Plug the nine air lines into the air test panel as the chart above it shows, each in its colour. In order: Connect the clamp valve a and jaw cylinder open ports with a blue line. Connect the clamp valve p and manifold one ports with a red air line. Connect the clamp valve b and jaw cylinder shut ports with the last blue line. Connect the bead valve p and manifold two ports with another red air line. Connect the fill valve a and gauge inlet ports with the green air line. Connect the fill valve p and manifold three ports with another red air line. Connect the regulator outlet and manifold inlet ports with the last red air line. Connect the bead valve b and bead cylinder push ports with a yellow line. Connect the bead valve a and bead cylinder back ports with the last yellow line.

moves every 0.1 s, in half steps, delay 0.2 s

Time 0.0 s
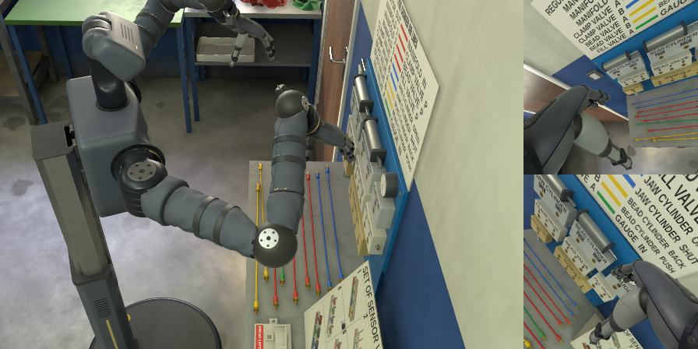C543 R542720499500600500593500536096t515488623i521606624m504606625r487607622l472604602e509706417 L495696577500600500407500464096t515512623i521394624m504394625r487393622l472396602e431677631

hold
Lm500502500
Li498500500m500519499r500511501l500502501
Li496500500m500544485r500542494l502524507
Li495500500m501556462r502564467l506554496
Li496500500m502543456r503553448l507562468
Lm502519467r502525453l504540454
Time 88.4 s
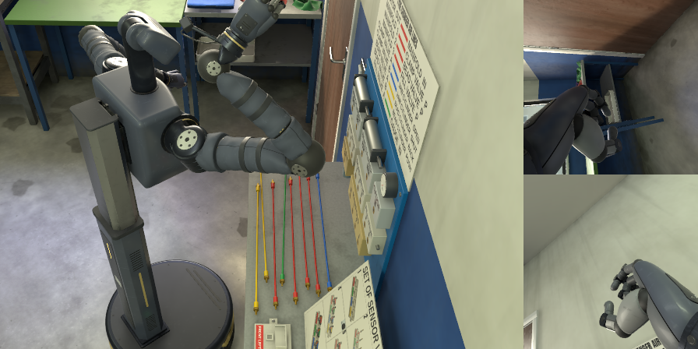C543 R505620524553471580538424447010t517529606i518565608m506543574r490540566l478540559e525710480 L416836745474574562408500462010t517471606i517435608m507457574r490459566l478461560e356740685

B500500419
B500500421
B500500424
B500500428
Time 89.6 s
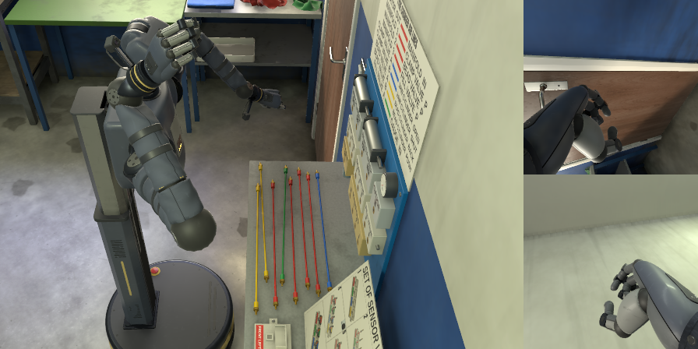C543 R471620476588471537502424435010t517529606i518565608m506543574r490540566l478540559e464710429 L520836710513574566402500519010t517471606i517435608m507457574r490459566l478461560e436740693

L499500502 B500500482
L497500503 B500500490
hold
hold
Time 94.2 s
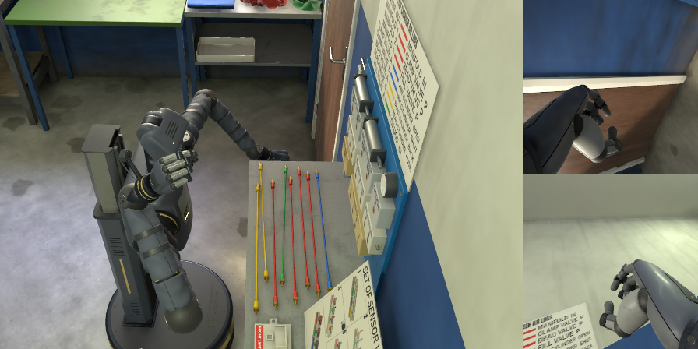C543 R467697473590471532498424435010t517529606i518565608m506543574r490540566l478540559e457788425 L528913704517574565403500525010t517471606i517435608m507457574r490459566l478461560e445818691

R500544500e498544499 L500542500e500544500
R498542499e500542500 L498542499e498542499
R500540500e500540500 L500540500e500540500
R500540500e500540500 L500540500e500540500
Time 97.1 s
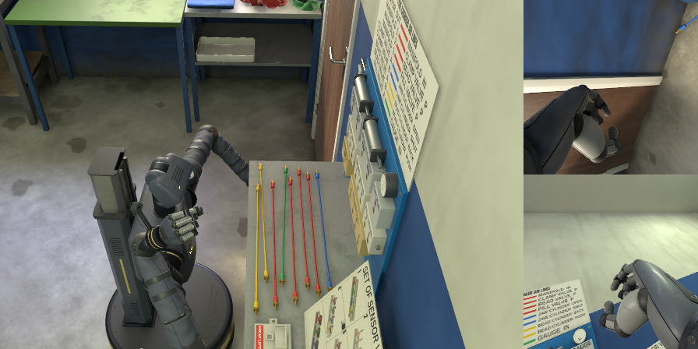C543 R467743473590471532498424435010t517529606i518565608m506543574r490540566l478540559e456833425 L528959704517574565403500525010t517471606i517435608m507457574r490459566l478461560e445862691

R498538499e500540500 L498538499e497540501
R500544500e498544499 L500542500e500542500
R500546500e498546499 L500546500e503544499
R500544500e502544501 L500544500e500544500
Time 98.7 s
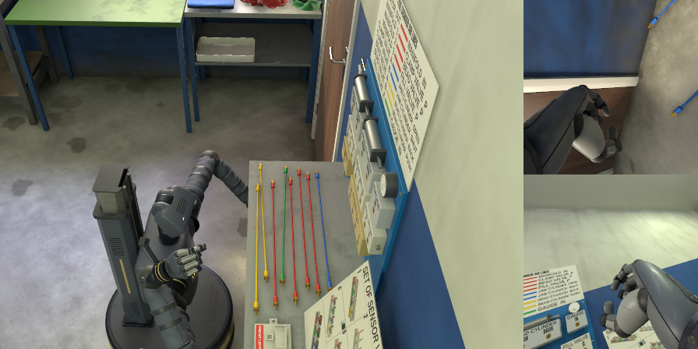C543 R467779473590471532498424435010t517529606i518565608m506543574r490540566l478540559e456869425 L528995704517574565403500525010t517471606i517435608m507457574r490459566l478461560e445898691

R498540499e500540500 L500540500e500542500
R500540500e500540500 L499540502e500540500
R500540500e500542500 L500540500e500540500
R500544500e500544500 L500542500e500544500
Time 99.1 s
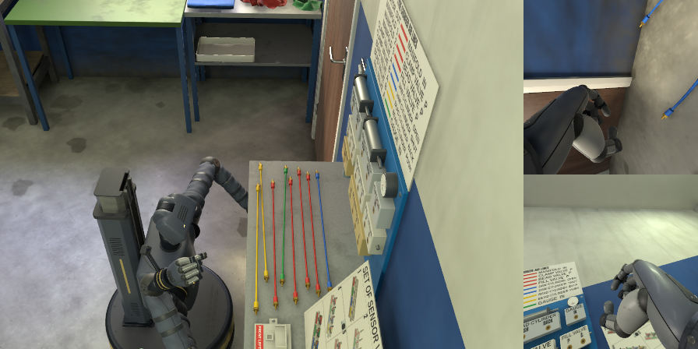C543 R467788473590471532498424435010t517529606i518565608m506543574r490540566l478540559e456878425 L528999704517574565403500525010t517471606i517435608m507457574r490459566l478461560e445907691

R500544500e500544500 L500544500e500544500
R500542500e500542500 L500544500e500544500
R500542500e500542500 L501542498e500542500
R500538500e502538501 L500538500e496540500
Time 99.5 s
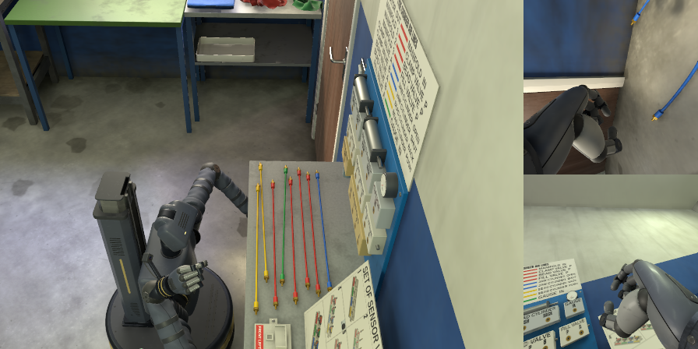C543 R467797473590471532498424435010t517529606i518565608m506543574r490540566l478540559e456887425 L528999704517574565403500525010t517471606i517435608m507457574r490459566l478461560e445916691

R500532500e503532503 L500530500e495536502
R500524500e504526506 L499524502e493530501
R500516500e503518503 L500516500e495522502
R500508500
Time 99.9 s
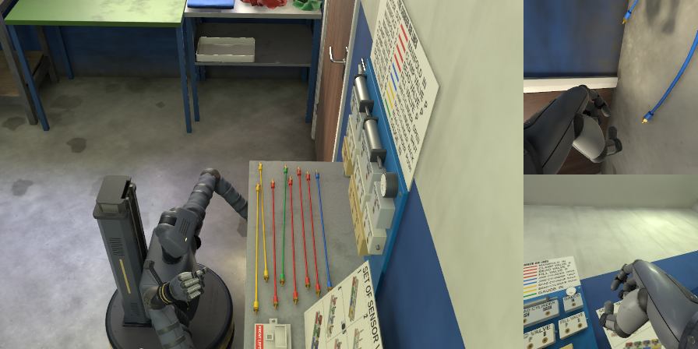C543 R467804473590471532498424435010t517529606i518565608m506543574r490540566l478540559e457894426 L528999704517574565403500525010t517471606i517435608m507457574r490459566l478461560e444924692

L500502500
hold
hold
hold
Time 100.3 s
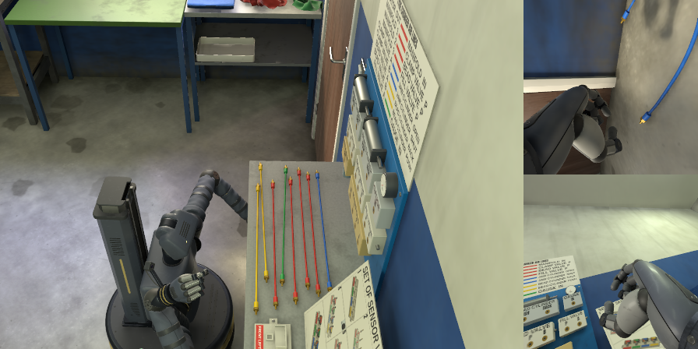C543 R467805473590471532498424435010t517529606i518565608m506543574r490540566l478540559e457895426 L528999704517574565403500525010t517471606i517435608m507457574r490459566l478461560e444925692

L507524509
L515550520500502500500
L524572530500504500500
L527578533500504500500
L521570527
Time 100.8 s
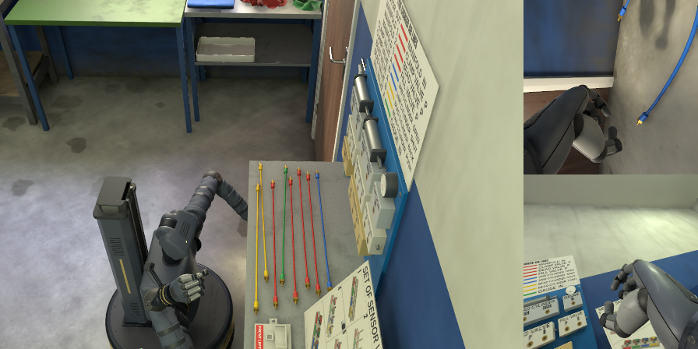C543 R467805473590471532499424435010t517529606i518565608m506543574r490540566l478540559e457895426 L530999707517574565403500526010t517471606i517435608m507457574r490459566l478461560e451930689

L514556519500502500500
L508542512
L504538506
L504532502
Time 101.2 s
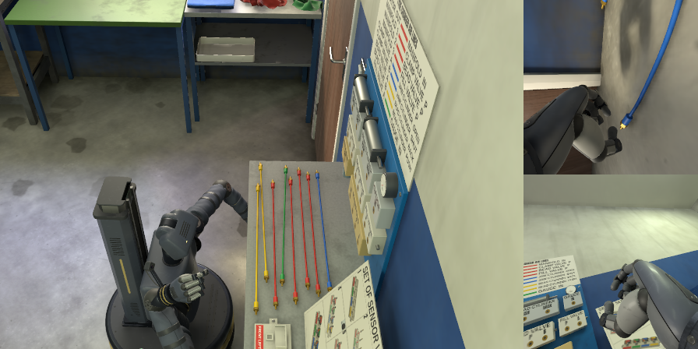C543 R467805473590471532499424435010t517529606i518565608m506543574r490540566l478540559e457895426 L534999712518574564404500528010t517471606i517435608m507457574r490459566l478461560e459939685

L500530500e517522486
L500518500
L500506500
hold
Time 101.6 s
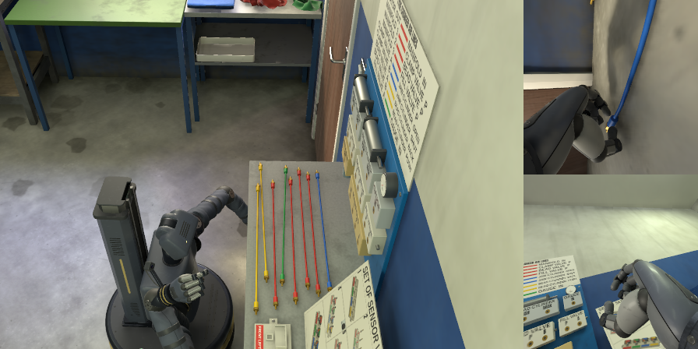C543 R467805473590471532498424435010t517529606i518565608m506543574r490540566l478540559e457895426 L535999712518574564404500528010t517471606i517435608m507457574r490459566l478461560e462944682

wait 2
L499504497t500497500i500504500
Li501505500
Lt501496500
Lt500497500i501506499
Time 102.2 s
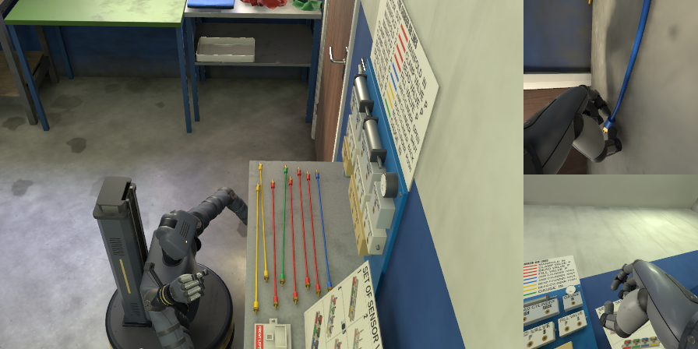C543 R467805473590471532498424435010t517529606i518565608m506543574r490540566l478540559e457895426 L535999712519574564404500527007t517469606i518436609m507457574r490459566l478461560e462944682

Li501506499
Lt500498500i501506499
Lt500502499i500501499
Lt501495496i502508495m500500499r500500499l501500498
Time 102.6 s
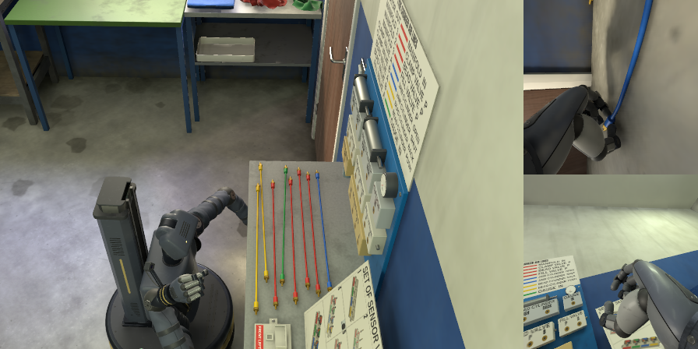C543 R467805473590471532498424435010t517529606i518565608m506543574r490540566l478540559e457895426 L535999712519574564404500528003t517466607i518439609m507457574r490459566l478461560e462944682

Lt502487492i503515491m500500497r500500497l501500497
Lt502481489i504519488
Lt502483491i503518489m500500497r500500497l501500497
Lt502483491i502519489m500500497r500500497
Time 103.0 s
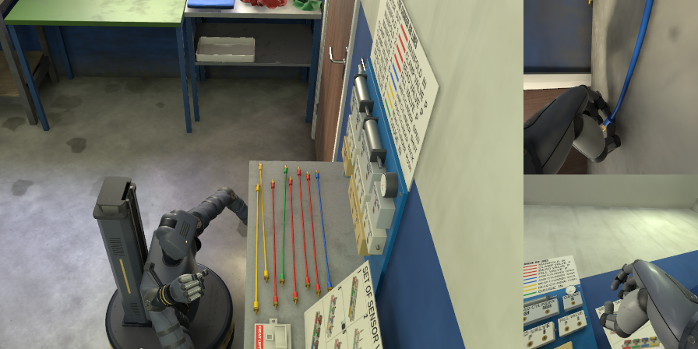C543 R467805473590471532498424435010t517529606i518565608m506543574r490540566l478540559e457895426 L535999712519574564404500527001t518465605i520441607m507457572r490459564l479461557e462944682

Lt503483491m500500497l501500498
Lm500500497r500500497l500500498
Lm500500497l500500498
R500500500 L500500500
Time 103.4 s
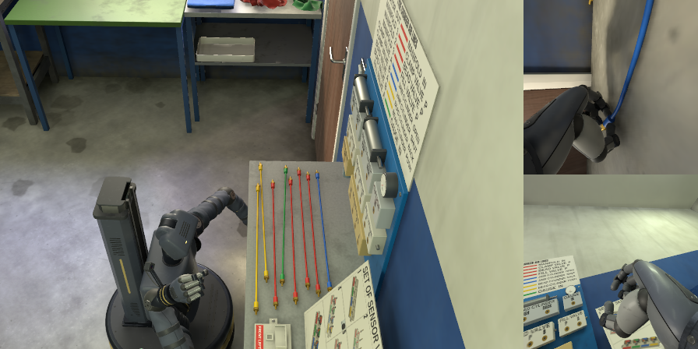C543 R467805473590470532498424435010t517529606i518565608m506543574r490540566l478540559e457895426 L535999712519574564404500528000t517464605i519442608m507457568r490460560l479461555e462944682

L500482500503500499500m500500497r500499497l500499498
L500460500507500499500
L500444500510500498500t502487492i502515490m500500497l500499498
L501442503512502497500t502491495i502511493m500499497r500499498l500499498
L502444505518502495500t502494497i501509495
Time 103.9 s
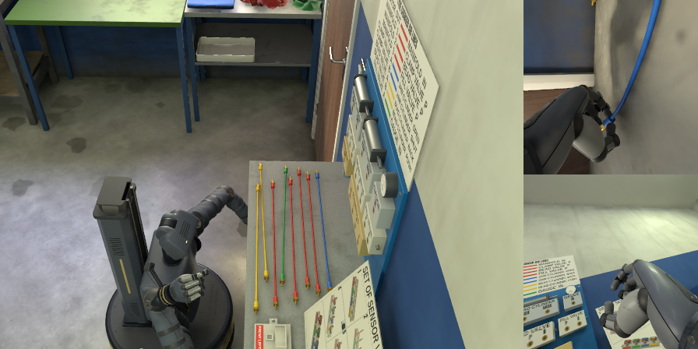C543 R467805473590471532498424435010t517529606i518565608m506543574r490540566l478540559e457895426 L535999712519572567404500528000t517464605i519442608m507457565r490459557l478460552e459939685

L504446506521502492500m500499499r500499499l500499499
L506450507523502492500m500499500r500498499
R499500502 L507452509525500491500
L505456509525500491500e497488503
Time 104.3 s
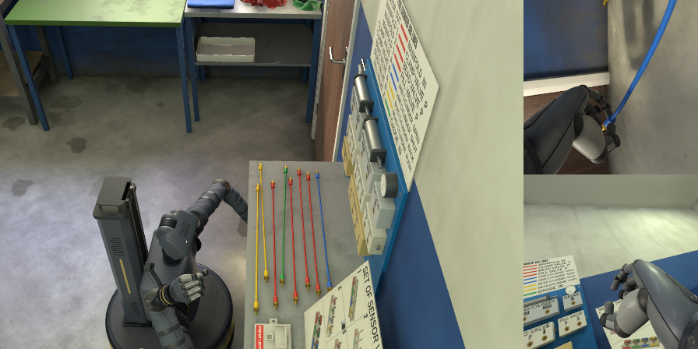C543 R467805473590471532498424435010t517529606i518565608m506543574r490540566l478540559e457895426 L535999713523562575404501529001t518465605i520442608m507455562r490458556l478459551e455934688

L505456509525502491500e497490503
L508454508525502491500e499492502
L508452508525502491500
L508450506525502491500
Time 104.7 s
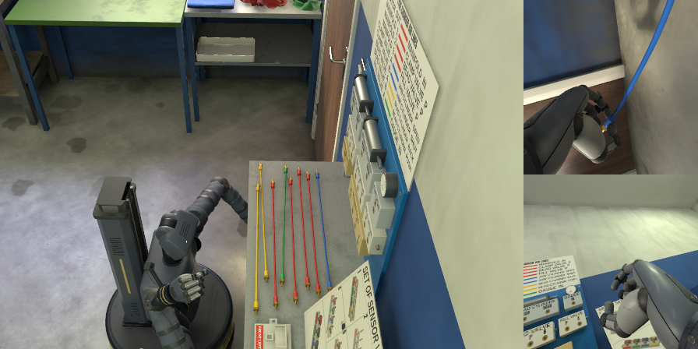C543 R467805473590471532498424435010t517529606i518565608m506543574r490540566l478540559e457895426 L537999715527545585405501530002t518465605i519442608m507455562r490457555l478458550e454932688

L507448505525500491500
L507446505525500491500
L507444503525502491500
L508440501525502491500
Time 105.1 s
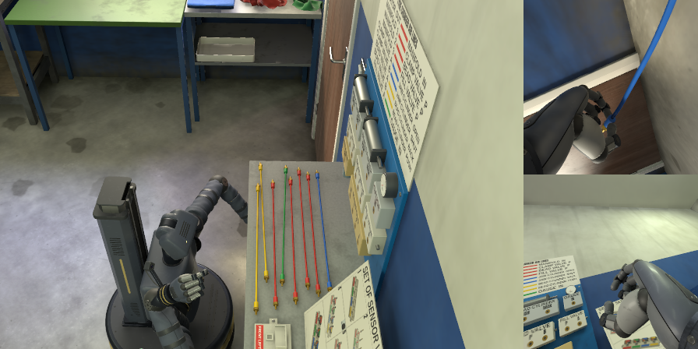C543 R467805473590471532498424435010t517529606i518565608m506543574r490540566l478540559e457895426 L538999717530527592405501531002t518465605i519442608m507455562r490457555l478458550e453930689

L506436501525502491500
L507432499525502491500
L508430497525502491500
L508428497525500491500
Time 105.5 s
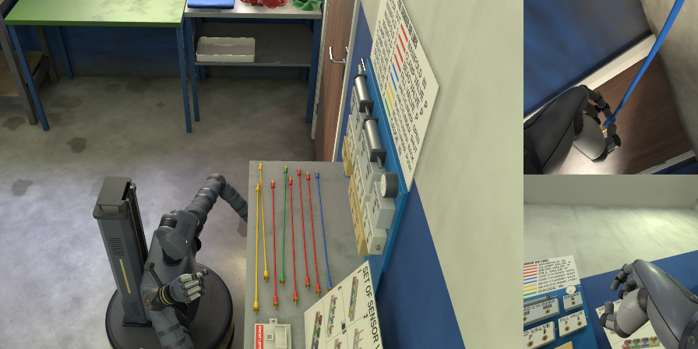C543 R467805473590471532498424435010t517529606i518565608m506543574r490540566l478540559e457895426 L540995717532508594405501532002t518465605i519442608m507455562r490457555l478458550e450928690

L508430497525500493500
L508440497522502494500
L505456498518502495500
L503476499
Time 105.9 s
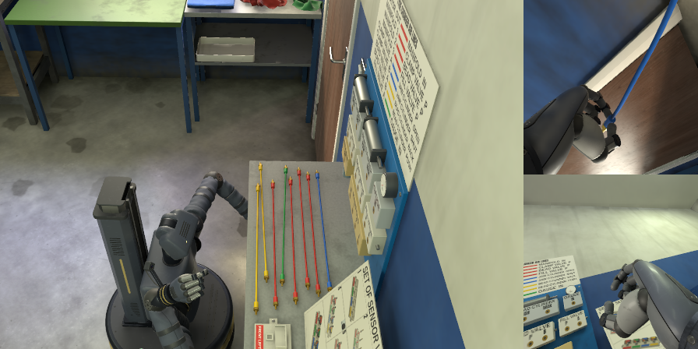C543 R467805473590471532498424435010t517529606i518565608m506543574r490540566l478540559e457895426 L542979717533489594406500533002t518465605i519442608m507455562r490457555l478458550e446926691

hold
hold
hold
hold
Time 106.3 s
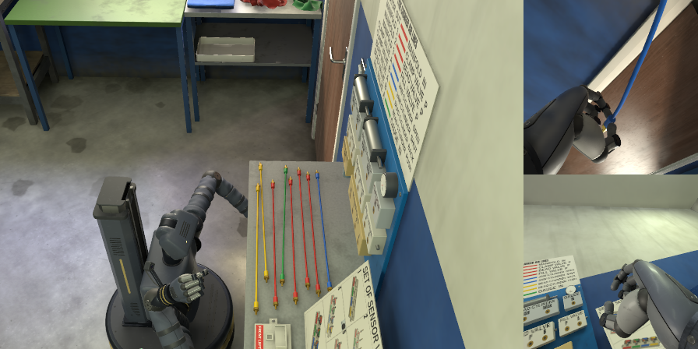C543 R467805473590471532498424435010t517529606i518565608m506543574r490540566l478540559e457895426 L542975716533483593406500534002t519465605i519442608m507455562r490457555l478458550e446926691

hold
R500496500 L500496500e502492501
R500490500e500492500 L500490500e504486500
R500484500e500484500 L500482500e503482499
R501478498e500478500 L500478500e503478499
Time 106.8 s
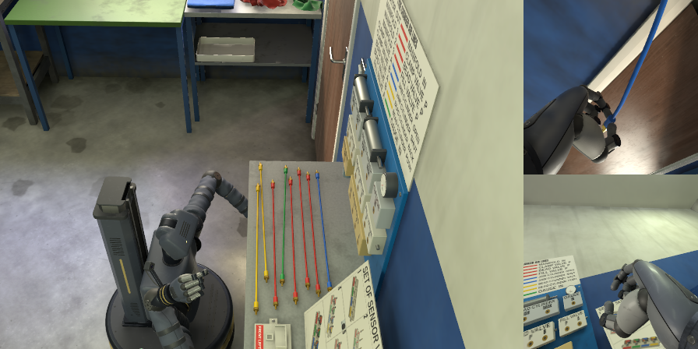C543 R467805473590471532498424435010t517529606i518565608m506543574r490540566l478540559e457894426 L542974716533483593406500534002t519465605i519442608m507455562r490457555l478458550e446925691

R500472500e500472500 L500472500e503470499
R500466500e500466500 L500464500e500466500
R498458499e502458501 L500458500e497462501
R500452500e502454501 L498454499e497458501
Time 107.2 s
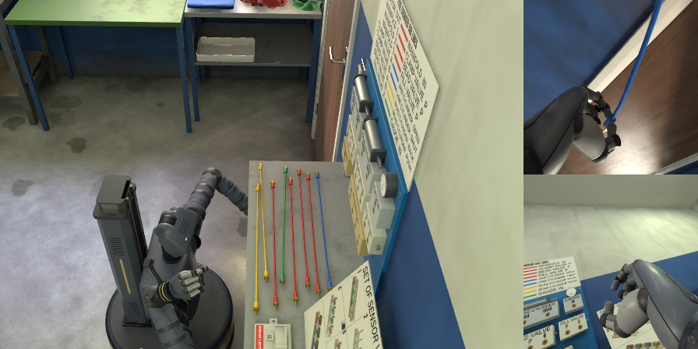C543 R467799473590471532498424435010t517529606i518565608m506543574r490540566l478540559e457888426 L542969716533483593406500534002t519465605i519442608m507455562r490457555l478458550e446919691

R500448500e503450503 L500448500e495454502
R500452500e503452503 L500450500e496456500
R498456499e502456501 L499454502e500456500
R500458500e498458499 L499458502e503458499
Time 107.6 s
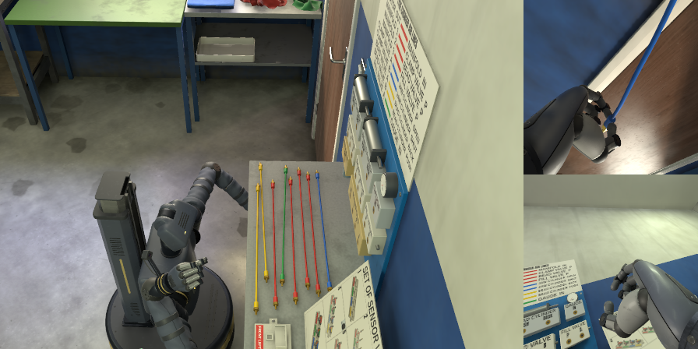C543 R467789473590471532499424435010t517529606i518565608m506543574r490540566l478540559e458878427 L542958716533483593406500534002t519465605i519442608m507455562r490457555l478458550e445909691

R500458500e498460499 L500458500e503458499
R500458500e500460500 L500460500e500462500
R500462500e500460500 L500460500e500462500
R500460500e500458500 L500460500e500458500
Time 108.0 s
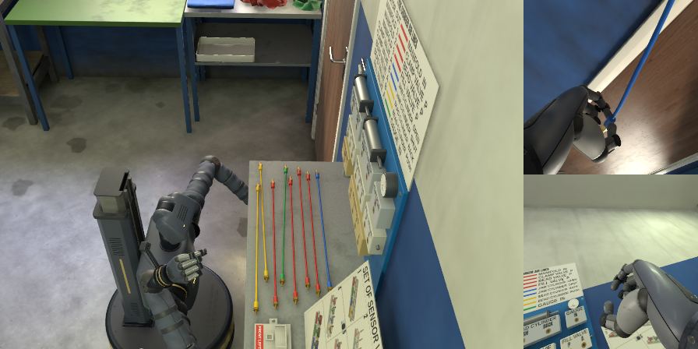C543 R467780473590471532498424435010t517529606i518565608m506543574r490540566l478540559e458869427 L542949716533483593406500534002t519465605i519442608m507455562r490457555l478458550e445900691

R498458499e500456500 L500456500e502456501
R498454499e500454500 L500454500e500456500
R500454500e500454500 L500452500e500454500
R500454500e500454500 L500452500e500454500
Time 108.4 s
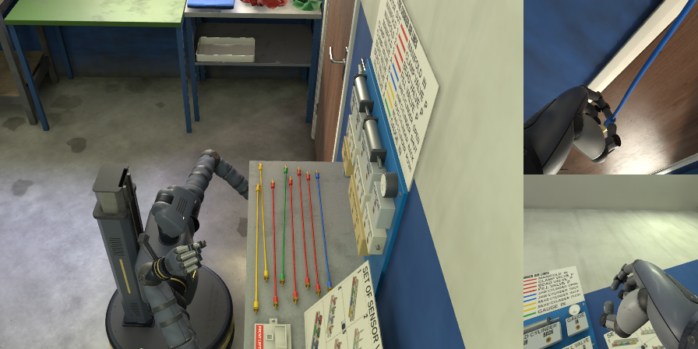C543 R467771473590471532498424435010t517529606i518565608m506543574r490540566l478540559e458860427 L542940716533483593406500534002t519465605i519442608m507455562r490457555l478458550e445891691

R500456500e500456500 L500456500e503456499
R500454500e500456500 L500456500e500456500
R500456500e500456500 L500456500e500458500
R500456500e500456500 L500454500e500456500
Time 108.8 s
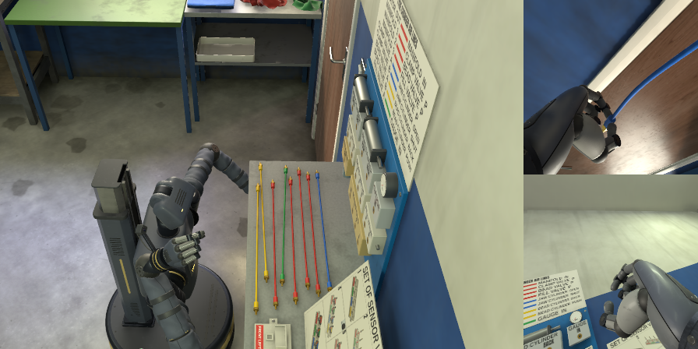C543 R467761473590471532498424435010t517529606i518565608m506543574r490540566l478540559e458850427 L542931716533483593406500534002t519465605i519442608m507455562r490457555l478458550e445881691

R500458500e500458500 L500456500e503456499
R500458500e500458500 L500458500e503458499
R498456499e500456500 L500456500e500458500
R498456499e498456499 L498458499e500458500
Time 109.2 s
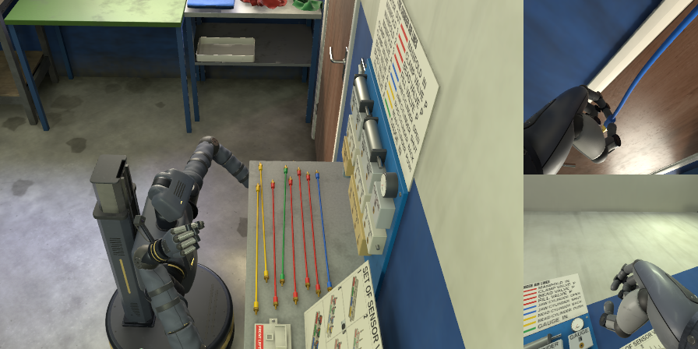C543 R467752473590471532498424435010t517529606i518565608m506543574r490540566l478540559e458841427 L542921716533483593406500534002t519465605i519442608m507455562r490457555l478458550e445872691

R500456500e500456500 L498456499e500456500
R500456500e502456501 L500454500e500456500
R500458500e500458500 L500456500e500456500
R500458500e500458500 L500456500e500458500
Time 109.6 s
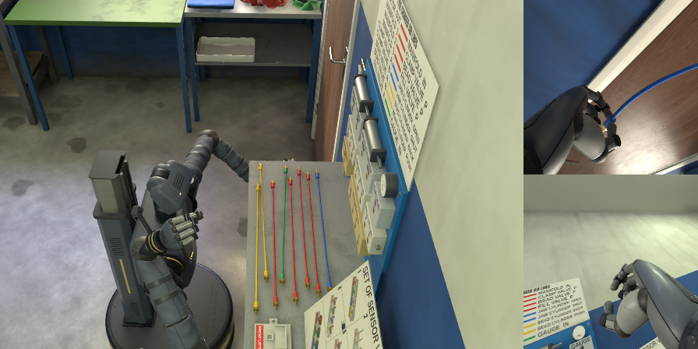C543 R467742473590471532498424435010t517529606i518565608m506543574r490540566l478540559e458831427 L542912716533483593406500534002t519465605i519442608m507455562r490457555l478458550e445862691

R500456500e500456500 L500456500e500458500
R500456500e500456500 L500456500e500456500
R498458499e498458499 L500456500e503456499
R500458500e498458499 L500458500e503458499
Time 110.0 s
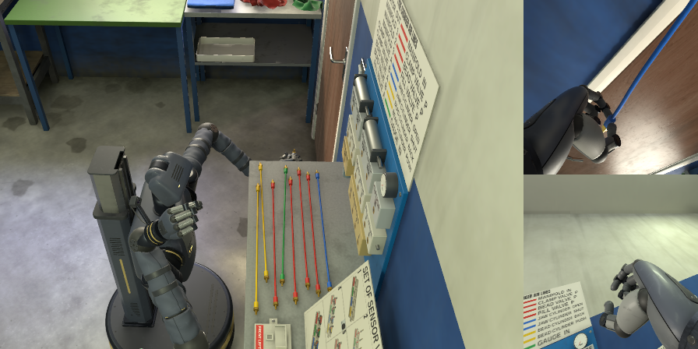C543 R467733473590471532498424435010t517529606i518565608m506543574r490540566l478540559e458822427 L542903716533483593406500534002t519465605i519442608m507455562r490457555l478458550e445853691

R500456500e500456500 L500456500e500458500
R500456500e500456500 L500458500e500458500
R498456499e500456500 L500454500e500456500
R498456499e500456500 L500454500e500456500
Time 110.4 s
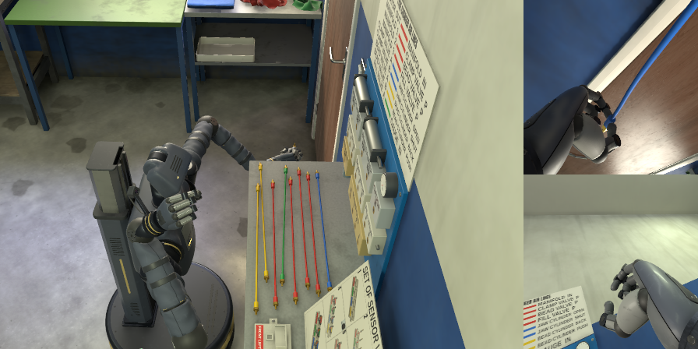C543 R467724473590471532498424435010t517529606i518565608m506543574r490540566l478540559e458813427 L542893716533483593406500534002t519465605i519442608m507455562r490457555l478458550e445844691

R500458500e500458500 L500456500e502456501
R500458500e500460500 L500458500e502460501
R500462500e500462500 L500462500e500462500
R500464500e500464500 L500464500e503464499
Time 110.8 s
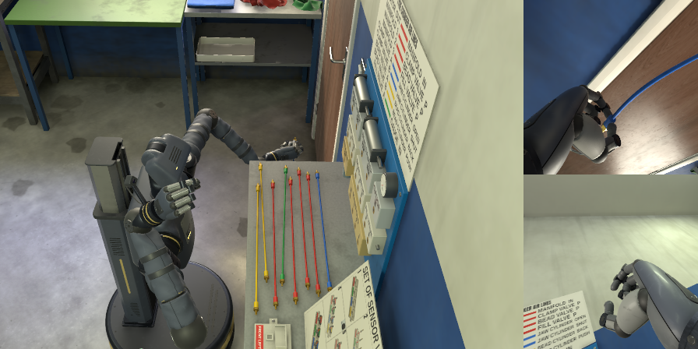C543 R467715473590471532498424435010t517529606i518565608m506543574r490540566l478540559e458804427 L542884716533483593406500534002t519465605i519442608m507455562r490457555l478458550e445835691

R500468500e499468497 L500468500e504466500
R500474500e496472494 L500474500e507468499
R498482499e495480496 L498482499e504476495
R499488497e499488497 L500488500e504486502
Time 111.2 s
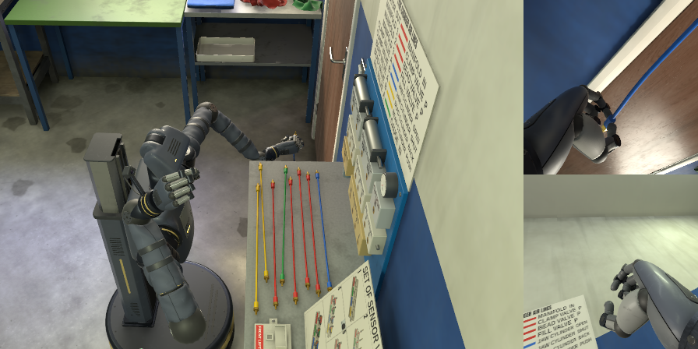C543 R467707473590471532498424435010t517529606i518565608m506543574r490540566l478540559e457797426 L542877716533483593406500534002t519465605i519442608m507455562r490457555l478458550e446827691

R501494498 L500494500
hold
hold
hold
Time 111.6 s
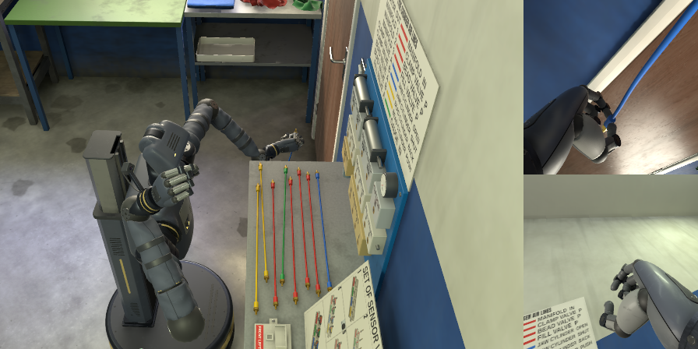C543 R467705473590471532498424435010t517529606i518565608m506543574r490540566l478540559e457795426 L542875716533483593406500534002t519465605i519442608m507455562r490457555l478458550e446825691

hold
hold
L500498500
R500494500 L500494500
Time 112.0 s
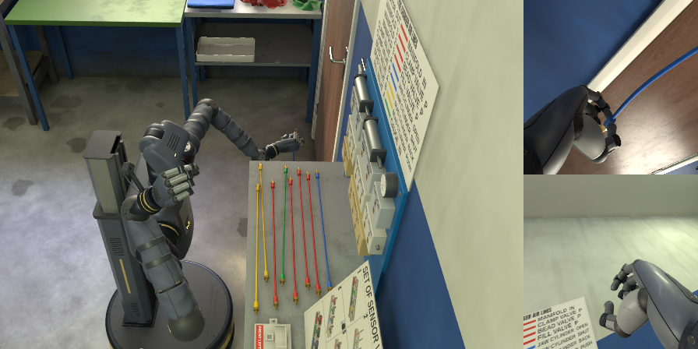C543 R467705473590471532498424435010t517529606i518565608m506543574r490540566l478540559e457795426 L542875716533483593406500534002t519465605i519442608m507455562r490457555l478458550e446825691

R500486500e500486500 L500486500e500488500
R500478500e498478499 L500478500e503476499
R498472499e496472498 L500470500t501493498i501509494e504470500
R498466499e500466500 L501464498e500466500
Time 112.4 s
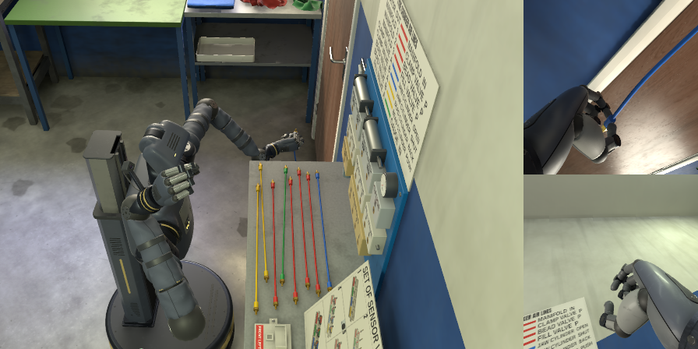C543 R467703473590471532498424435010t517529606i518565608m506543574r490540566l478540559e457793426 L542873716533483593406500534002t519465605i519442608m507455562r490457555l478458550e446823691

R500458500e502458501 L500458500e497460501
R500452500e503452503 L497452501e497456501
R500450500e503450503 L500448500e495456502
R500448500e503450503 L500448500e496456500
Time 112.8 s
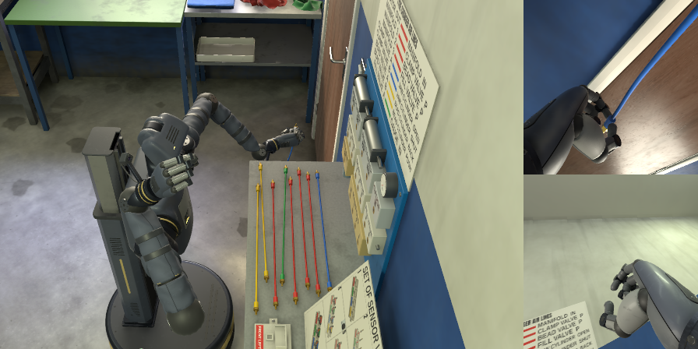C543 R467695473590471532498424435010t517529606i518565608m506543574r490540566l478540559e457784426 L542865716533483593406500534002t519466606i518442607m507455562r490457555l478458550e446815691

R500454500e500454500 L500454500e500456500
R498456499e500456500 L500454500e500456500
R498456499e500456500 L500456500e500456500
R500456500e500456500 L498456499e500456500
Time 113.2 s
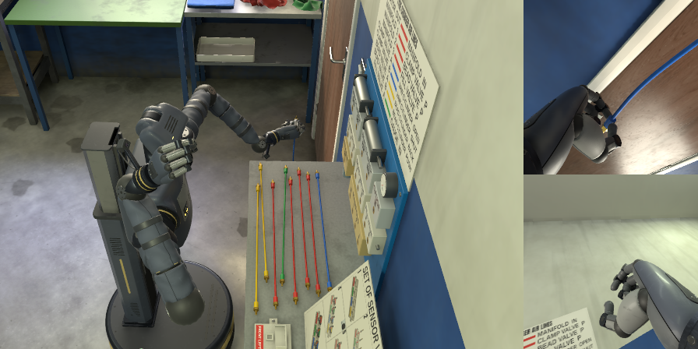C543 R467685473590471532498424435010t517529606i518565608m506543574r490540566l478540559e458774427 L542854716533483593406500534003t519466606i518442607m507455562r490457555l478458550e445805691

R500456500e500456500 L500456500e502456501
R500456500e500456500 L500454500e500456500
R500458500e498458499 L500456500e503458499
R498456499e500456500 L500456500e500458500
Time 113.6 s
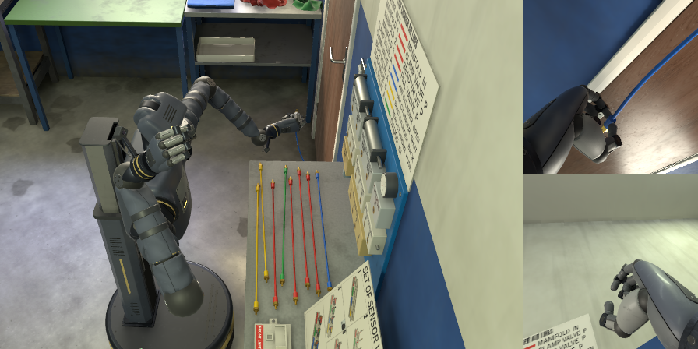C543 R467675473590471532498424435010t517529606i518565608m506543574r490540566l478540559e458764427 L542845716533483593406500534002t519466606i518442607m507455562r490457555l478458550e445796691

R498458499e500458500 L500456500e503458499
R500460500e500460500 L499460502e503458499
R500462500e500460500 L500460500e502460501
R500456500e500456500 L500458500e500460500
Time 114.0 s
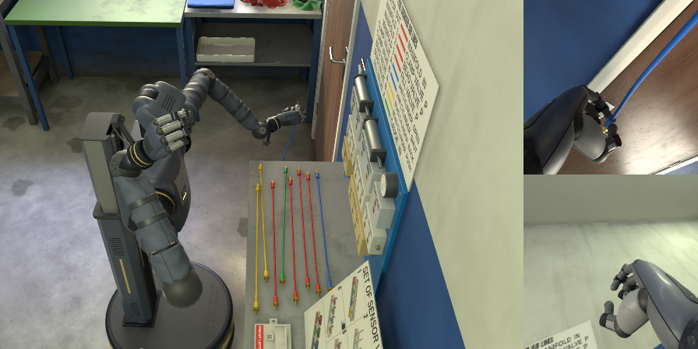C543 R467666473590471532498424435010t517529606i518565608m506543574r490540566l478540559e458755427 L542836716533483593406500534003t519466606i518443607m507455562r490457555l478458550e445786691

R500454500e500454500 L498454499e498456499
R500452500e500454500 L500450500e500454500
R498456499e500456500 L500454500e502456501
R498456499e500456500 L500456500e500458500
